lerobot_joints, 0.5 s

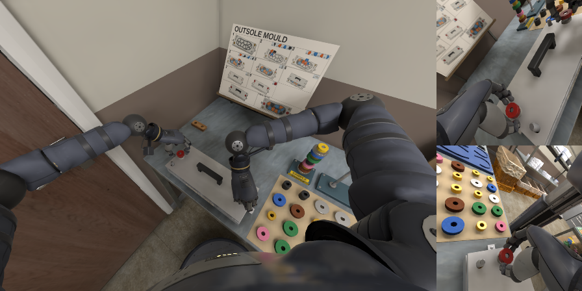R joints 81 42 -109 120 108 -81 -107, 281 -160 84, 1 -1 -100, -100 -1 0, 27, tips 14 25 124, 24 67 125, 6 67 125, -10 40 59, -21 39 54. L joints 72 34 -88 88 95 -49 -35, 536 51 87, 0 0 -100, -16 99 0, 39, tips 15 -20 125, 24 -73 125, 6 -74 125, -10 -40 66, -21 -39 59. Torso joints 726. Base. Head -14 52. Camera 123 -18 630, 60 -15 -79, -25 -97 0
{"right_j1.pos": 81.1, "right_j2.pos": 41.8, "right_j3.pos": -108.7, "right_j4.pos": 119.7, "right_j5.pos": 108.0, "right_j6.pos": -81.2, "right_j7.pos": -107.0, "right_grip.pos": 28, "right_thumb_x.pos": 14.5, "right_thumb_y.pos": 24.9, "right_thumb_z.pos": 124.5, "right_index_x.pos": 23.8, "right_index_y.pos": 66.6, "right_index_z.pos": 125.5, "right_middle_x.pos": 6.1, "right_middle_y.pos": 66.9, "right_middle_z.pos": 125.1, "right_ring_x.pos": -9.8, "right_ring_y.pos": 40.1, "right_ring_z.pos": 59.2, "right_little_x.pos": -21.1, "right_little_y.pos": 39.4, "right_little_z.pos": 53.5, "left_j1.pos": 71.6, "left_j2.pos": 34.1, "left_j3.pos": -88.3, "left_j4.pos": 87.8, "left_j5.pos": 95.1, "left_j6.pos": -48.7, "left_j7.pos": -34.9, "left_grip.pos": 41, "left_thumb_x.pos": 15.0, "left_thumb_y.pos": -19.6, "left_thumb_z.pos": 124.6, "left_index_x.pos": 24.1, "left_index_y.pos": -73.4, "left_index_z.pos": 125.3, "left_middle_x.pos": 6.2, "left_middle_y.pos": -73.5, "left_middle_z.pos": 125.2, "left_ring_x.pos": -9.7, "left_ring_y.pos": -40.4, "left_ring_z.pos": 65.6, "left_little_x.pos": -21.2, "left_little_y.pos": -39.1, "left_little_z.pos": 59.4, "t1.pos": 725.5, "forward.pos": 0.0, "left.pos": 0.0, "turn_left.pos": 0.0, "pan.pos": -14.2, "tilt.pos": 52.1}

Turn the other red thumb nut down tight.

{"right_j1.pos": 78.4, "right_j2.pos": 60.5, "right_j3.pos": -108.2, "right_j4.pos": 127.1, "right_j5.pos": 104.8, "right_j6.pos": -55.7, "right_j7.pos": -74.1, "right_grip.pos": 12, "right_thumb_x.pos": 16.9, "right_thumb_y.pos": 36.4, "right_thumb_z.pos": 122.0, "right_index_x.pos": 22.8, "right_index_y.pos": 59.5, "right_index_z.pos": 123.5, "right_middle_x.pos": 6.1, "right_middle_y.pos": 61.9, "right_middle_z.pos": 123.1, "right_ring_x.pos": -9.8, "right_ring_y.pos": 41.8, "right_ring_z.pos": 56.0, "right_little_x.pos": -21.2, "right_little_y.pos": 40.6, "right_little_z.pos": 51.2, "left_j1.pos": 55.6, "left_j2.pos": 33.7, "left_j3.pos": -72.4, "left_j4.pos": 104.2, "left_j5.pos": 41.2, "left_j6.pos": -62.9, "left_j7.pos": 36.0, "left_grip.pos": 40, "left_thumb_x.pos": 14.9, "left_thumb_y.pos": -19.6, "left_thumb_z.pos": 124.6, "left_index_x.pos": 24.1, "left_index_y.pos": -73.0, "left_index_z.pos": 125.3, "left_middle_x.pos": 6.1, "left_middle_y.pos": -73.6, "left_middle_z.pos": 125.2, "left_ring_x.pos": -9.8, "left_ring_y.pos": -40.4, "left_ring_z.pos": 65.2, "left_little_x.pos": -21.0, "left_little_y.pos": -39.1, "left_little_z.pos": 59.5, "t1.pos": 726.8, "forward.pos": 0.0, "left.pos": 0.0, "turn_left.pos": 0.0, "pan.pos": -14.1, "tilt.pos": 52.0}
